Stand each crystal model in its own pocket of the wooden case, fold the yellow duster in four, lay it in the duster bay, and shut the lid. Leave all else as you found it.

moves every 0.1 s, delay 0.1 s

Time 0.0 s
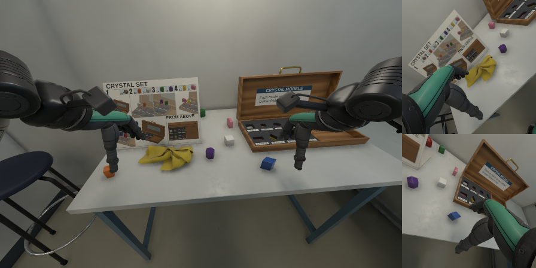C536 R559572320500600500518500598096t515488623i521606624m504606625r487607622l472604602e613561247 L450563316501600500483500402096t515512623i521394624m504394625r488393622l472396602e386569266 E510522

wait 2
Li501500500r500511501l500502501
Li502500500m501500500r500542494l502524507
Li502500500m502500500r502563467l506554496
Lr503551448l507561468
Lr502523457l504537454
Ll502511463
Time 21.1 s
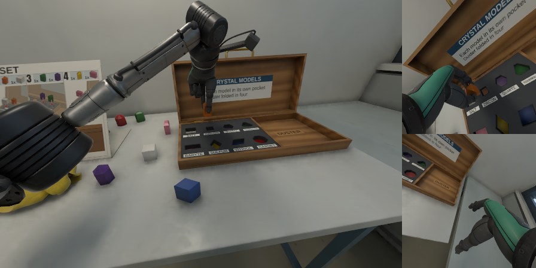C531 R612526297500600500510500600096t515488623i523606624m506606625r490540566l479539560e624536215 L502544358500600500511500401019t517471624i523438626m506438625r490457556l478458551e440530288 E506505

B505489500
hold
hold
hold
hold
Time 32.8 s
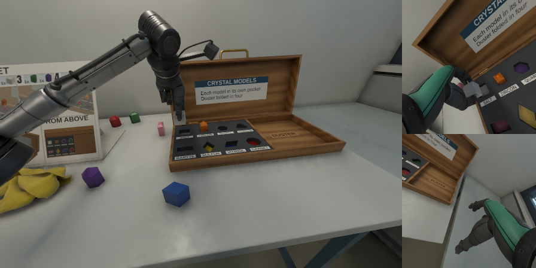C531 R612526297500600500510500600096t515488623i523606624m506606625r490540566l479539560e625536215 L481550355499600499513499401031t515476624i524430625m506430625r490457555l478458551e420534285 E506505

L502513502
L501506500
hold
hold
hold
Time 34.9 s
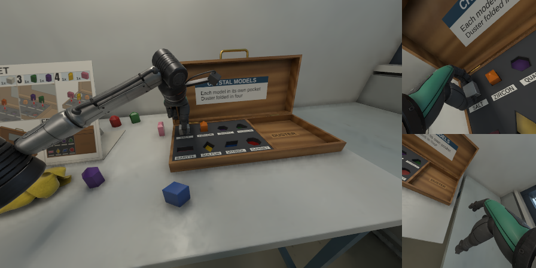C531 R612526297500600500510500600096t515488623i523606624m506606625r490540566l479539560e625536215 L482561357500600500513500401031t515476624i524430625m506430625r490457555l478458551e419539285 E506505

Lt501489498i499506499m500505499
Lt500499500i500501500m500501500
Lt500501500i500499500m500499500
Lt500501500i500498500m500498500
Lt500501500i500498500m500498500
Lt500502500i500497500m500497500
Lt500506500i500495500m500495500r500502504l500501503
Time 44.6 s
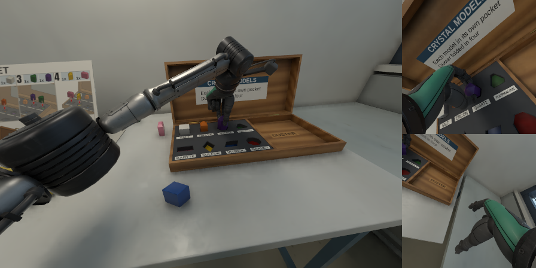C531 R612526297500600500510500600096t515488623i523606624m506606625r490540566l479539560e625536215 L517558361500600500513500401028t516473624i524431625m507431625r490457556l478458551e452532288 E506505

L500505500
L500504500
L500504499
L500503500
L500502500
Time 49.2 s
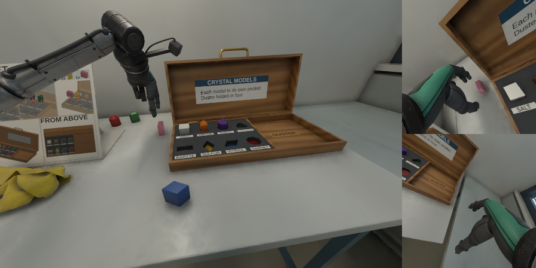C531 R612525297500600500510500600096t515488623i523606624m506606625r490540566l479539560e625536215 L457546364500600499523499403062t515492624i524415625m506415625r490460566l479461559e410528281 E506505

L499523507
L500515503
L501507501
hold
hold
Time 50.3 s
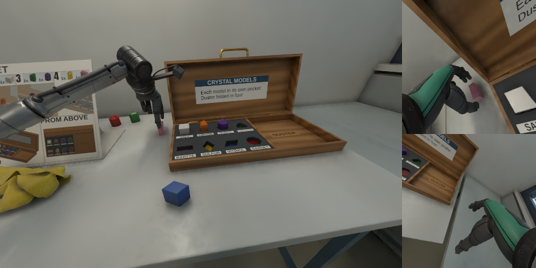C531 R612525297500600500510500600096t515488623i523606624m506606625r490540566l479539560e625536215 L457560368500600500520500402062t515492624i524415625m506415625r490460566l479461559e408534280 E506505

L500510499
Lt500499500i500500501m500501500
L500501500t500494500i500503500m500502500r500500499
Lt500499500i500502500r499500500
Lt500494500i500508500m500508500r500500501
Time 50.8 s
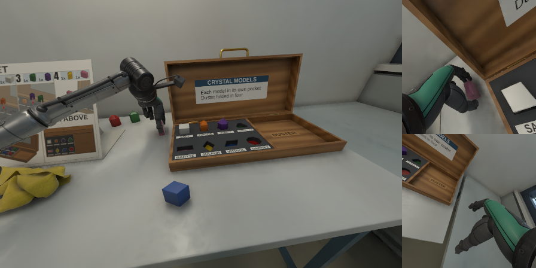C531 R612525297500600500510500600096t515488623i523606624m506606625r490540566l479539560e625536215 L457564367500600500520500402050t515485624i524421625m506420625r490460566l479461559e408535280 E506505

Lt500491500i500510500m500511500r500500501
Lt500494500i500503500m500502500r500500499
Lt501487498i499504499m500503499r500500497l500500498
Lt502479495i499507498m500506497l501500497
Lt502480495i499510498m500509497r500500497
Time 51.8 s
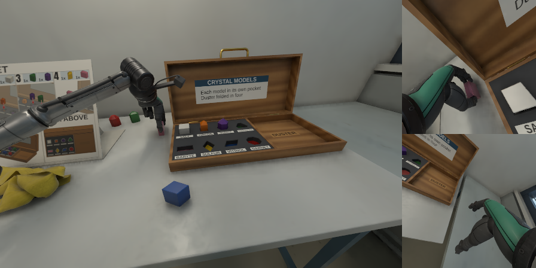C531 R612525297500600500510500600096t515488623i523606624m506606625r490540566l479539560e625536215 L457564367500600500520500402039t515479624i524426626m506425625r490460561l479460555e408535280 E506505

L500496500t502479495r500499497l500499498
L500490500
L500479499e503489500
L500468499r500499499l500499499e506483501
L500462496500502500500
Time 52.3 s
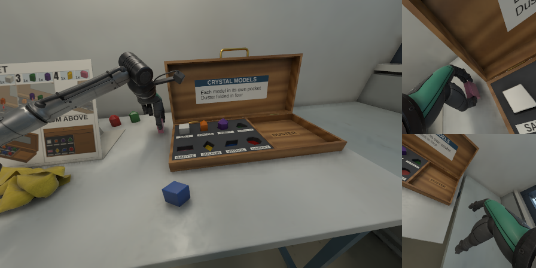C531 R612525297500600500510500600096t515488623i523606624m506606625r490540566l479539560e625536215 L457558367500600500520500402039t515479624i524426626m506425625r490459557l479459552e409531280 E506505

L501465489499507500500
L502472478500515500500r499499499
L504483464500524500500
L504492453499530500500
L505498446499535500500e466507476
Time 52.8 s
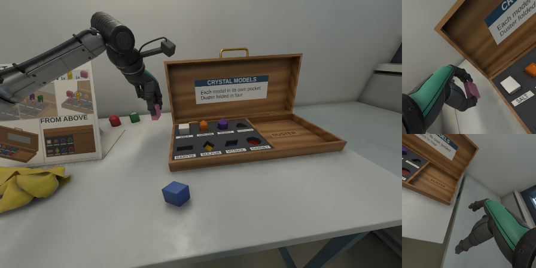C531 R612525297500600500510500600096t515488623i523606624m506606625r490540566l479539560e625536215 L459543356500600500493500400039t515479624i524426626m506425625r490458556l478459551e400530275 E506505

L506501444499537500500
L507500443499538500500
L510502449498538500500
L515501460498538500500
L524501478498538500500
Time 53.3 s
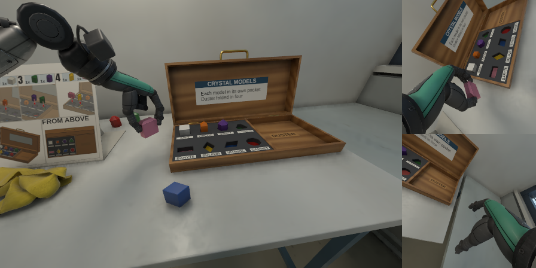C531 R612526297500600500510500600096t515488623i523606624m506606625r490540566l479539560e625537215 L464544328499600501431500428039t515479624i524426626m506425625r490458556l478459551e388535265 E506505

L534500498498538500500e524501524
L538503511498535499500e535499531
L536508515499529499500
L528514512500521500500
L517521508500512500500
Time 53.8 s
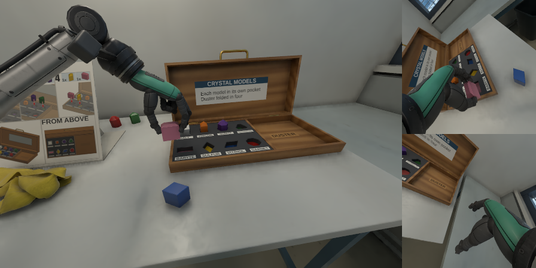C531 R612526297500600500510500600096t515488623i523606624m506606625r490540566l479539560e625537215 L481546329500600500402500481039t515479624i524426626m506425625r490458556l478459551e404537279 E506505

L509521505
L504516502
L501509500
L500503500
hold
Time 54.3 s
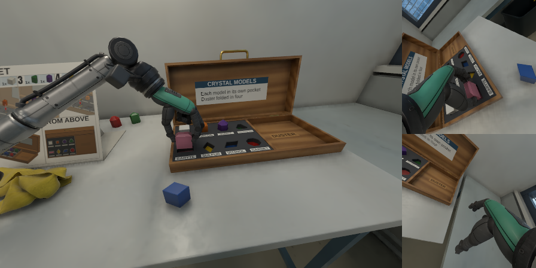C531 R612526297500600500510500600096t515488623i523606624m506606625r490540566l479539560e625537215 L485555331500600500401500488039t515479624i524426626m506425625r490458556l478459551e406540280 E506505

hold
L500501500
L500502500500499500500
L501503501
L501504501500498500500
L501505500
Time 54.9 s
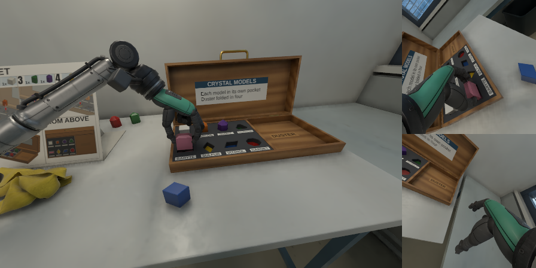C531 R612526297500600500510500600096t515488623i523606624m506606625r490540566l479539560e625537215 L485556331500600500401500487039t515479624i524426626m506425625r490458556l478459551e405541280 E506505

L500505500
L500504500
L500505500t503479495r500499500
L500505499
L500505499
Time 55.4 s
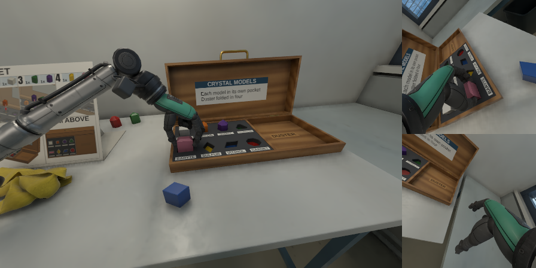C531 R612526297500600500510500600096t515488623i523606624m506606625r490540566l479539560e625537215 L485559332500600500401499485039t515479624i524426626m506426625r490458556l478459551e405542279 E506505

L500504500
L500504500
L500503500
hold
hold
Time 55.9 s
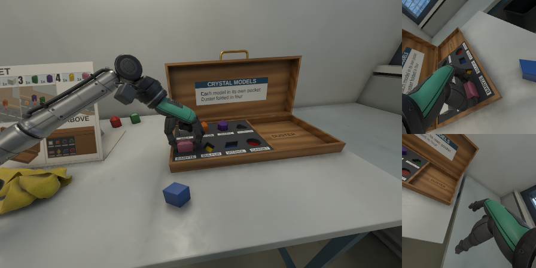C531 R612526297500600500510500600096t515488623i523606624m506606625r490540566l479539560e625537215 L485561332500600500401500485039t516480624i524426626m506426625r490457556l478459551e404543279 E506505

L500500500
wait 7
Lt501485497i499508499m499507499
Lt500496500i500502500m500502500
Lt500501500i500499500m500499500
L500500500t500501500i500499500m500499500
Lt500501500i500498500m500498500
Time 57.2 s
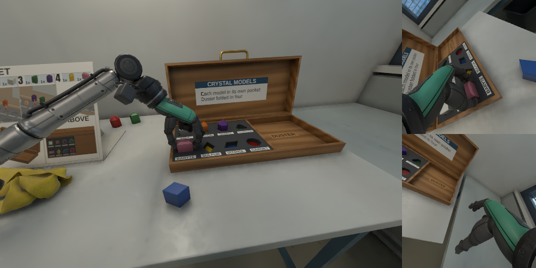C531 R612526297500600500510500600096t515488623i523606624m506606625r490540566l479539560e625537215 L485561332500600500401500485043t515482625i524425626m506424625r490457556l478459551e404543279 E506505

Lt500502500i500497500m500497500
Lt500506500i500494500m500494500r500501502l500501501
hold
Lm500497500r500502506l501502505
Lt500501500r500501504l501501504
hold
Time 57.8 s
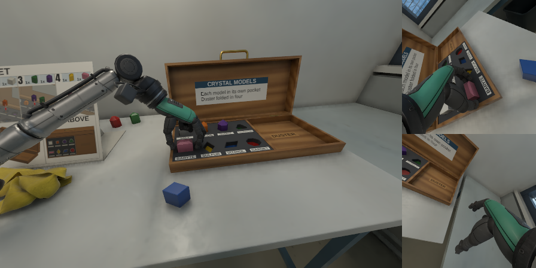C531 R612526297500600500510500600096t515488623i523606624m506606625r490540566l479539560e625537215 L485561332500600500401499485054t515488625i524419626m506419625r490459560l478460554e404543279 E506505

Lr500500502l500500502
Lr500500502
Lr500500502l500500502
Lr500500502
L500498500r500500502l501500502
L500494500
L501484499r500501501
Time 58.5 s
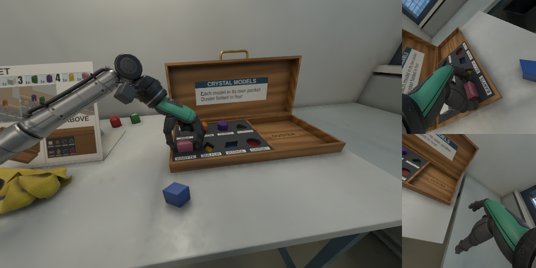C531 R612526297500600500510500600096t515488623i523606624m506606625r490540566l479539560e625537215 L485560332500600500401499485054t515488625i524419626m506419625r490459565l479461559e405543279 E506505

L500474498500499500500
L500467494500495500500
L500468488500489500500t500497500i499503500m500503500
L500477477501480500500i499502500m500501500
L499488468501471500500t500490499i499505499m500505499r500499498l500500499e475488482
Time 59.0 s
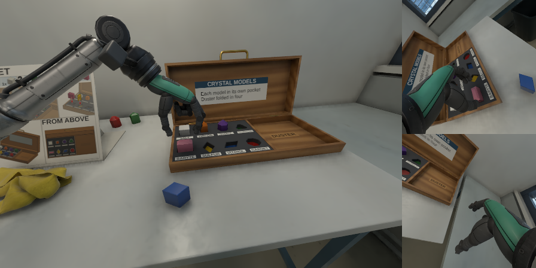C531 R612526297500600500510500600096t515488623i523606624m506606625r490540566l479539560e625537215 L485545326500600500405500469051t515486625i524420626m506420625r490460566l479461559e403537278 E506505

L499496461501464500500t500497500i500503500m500503500r500500501l500500501
L499498458501461500500t500493499i500504499m500504499r500500499l500500499
L500500457501461499500t500502500i500501500m500501500r500500501l500500501
L500503459500464499500
L499509467500470499500
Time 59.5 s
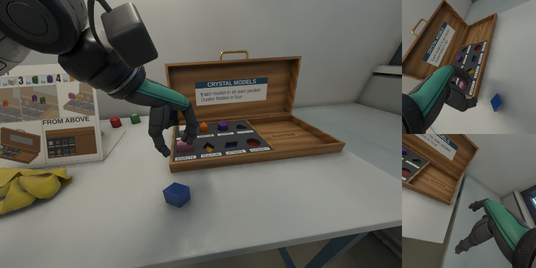C531 R612526297500600500510500600096t515488623i523606624m506606625r490540566l479539560e625537215 L485545304500600501446501416042t515481624i523424625m506424625r490460566l479461560e394530270 E506505

L500515475500478500500
L500523484499488500500e501499500
L500527491
L500522495
L500514497
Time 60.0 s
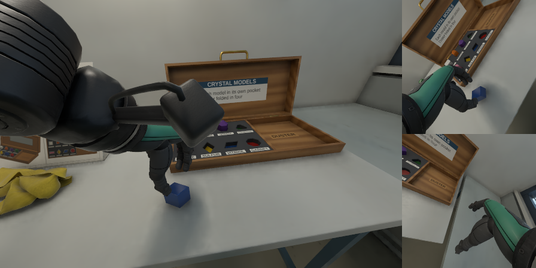C531 R612526297500600500510500600096t515488623i523606624m506606625r490540566l479539560e625537215 L485555296500600500465500406044t515483624i523424625m506424625r490460566l479461560e394530270 E506505

L500507499
hold
hold
hold
L500502499
L500505498
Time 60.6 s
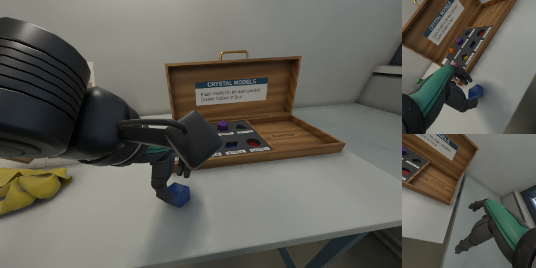C531 R612526297500600500510500600096t515488623i523606624m506606625r490540566l479539560e625537215 L485559296500600500464500407044t515483624i523424625m506424625r490460566l479461560e393532270 E506505

L500510498
L500513498500499500500t500498500i500502500m500502500
L500511499t500495500i500505500m500504500
L500508499
Lt500496500i500504500m500504500
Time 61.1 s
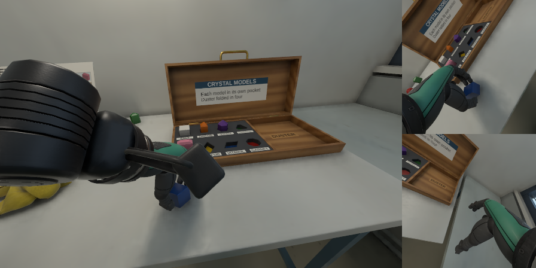C531 R612526297500600500510500600096t515488623i523606624m506606625r490540566l479539560e625537215 L485564295500600500465500406036t515479624i523428625m506427625r490460566l479461560e393534270 E506505

Lt499500500i501500500m500499500
Lt500495499i500503500m500502500r500500499l500500499
Lt500499500i500502500r500500501l501500500
Lt500494500i500507500m500508500r500500501
Lt500491501i500510500m500511501
Lt500499500i500501500m500500501r500500499
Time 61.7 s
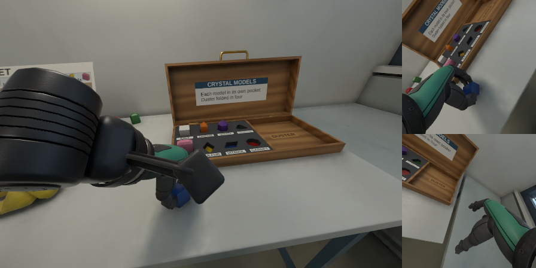C531 R612526297500600500510500600096t515488623i523606624m506606625r490540566l479539560e625537215 L485564295500600500465500406024t515473624i524435626m506434625r490460567l479461560e393534270 E506505

Lt501491497i499503498m500502498r500500498l500500498
Lt502482494i499507497m500505496r500500497
Lt502480494i499510497m500509496r500500497l500500497
Lr500500497
Li498511497m499510497r500500497l501500497
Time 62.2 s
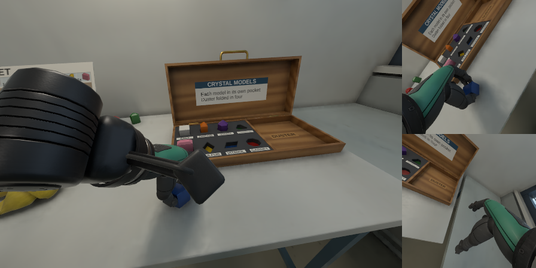C531 R612526297500600500510500600096t515488623i523606624m506606625r490540566l479539560e625537215 L485564295500600500465500406021t516470624i524435625m507434624r490460563l479461557e393534270 E506505

Lr500500497
Lm499509497r500500497l501499498
Lr500500497l500500498
hold
L500496500r500499498l500500498
L500490500
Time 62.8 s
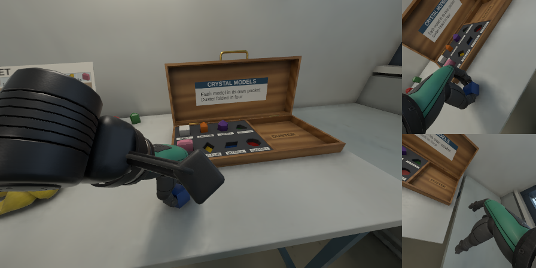C531 R612526297500600500510500600096t515488623i523606624m506606625r490540566l479539560e625537215 L485564295500600500465500406021t516471624i523435625m506435625r490460559l479460553e393534270 E506505

L500481500
L500470499500500501500t501482494r500499499l500499499e505485502
L503464503501499501500e510481505
L508465508500497500500e516482509
L516473518500494500500i499510497r499499499l500499499e525484515
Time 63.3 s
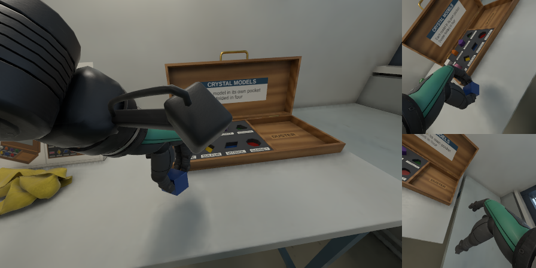C531 R612526297500600500510500600096t515488623i523606624m506606625r490540566l479539560e625537215 L486552295500600501466500406021t515471624i523435625m506435625r490459557l479459552e395528271 E506505

L526482530500489500500e536485521
L534492540500486500500e544487523
L540497546501484500500e549487521
L542499548501483500500
L542499548501483500500
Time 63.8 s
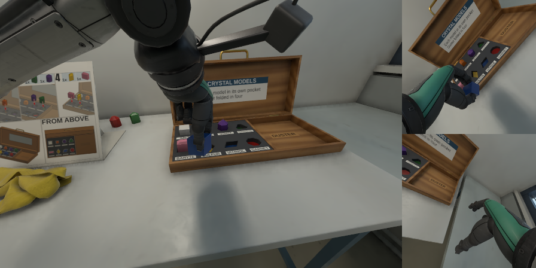C531 R612526297500600500510500600096t515488623i523606624m506606625r490540566l479539560e625536215 L503543315499600499489499401021t515471624i523435625m506435625r490458556l478458551e422519283 E506505

L538503544502485499500
L531509536502488499500
L522516526502491500500
L513522516
L506523508501498499500e506508503
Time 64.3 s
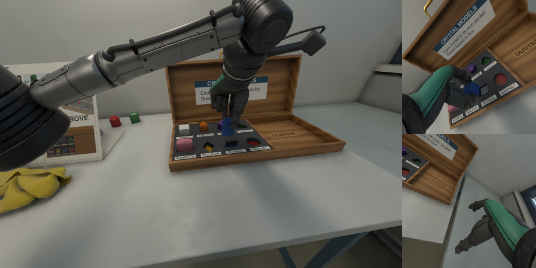C531 R612526297500600500510500600096t515488623i523606624m506606625r490540566l479539560e625536215 L519548334499600499512500401021t515471624i523435625m506435625r490458556l478458551e443520286 E506505

L503517504e500504501
L501509501e499503501
L500503500
hold
L500499500
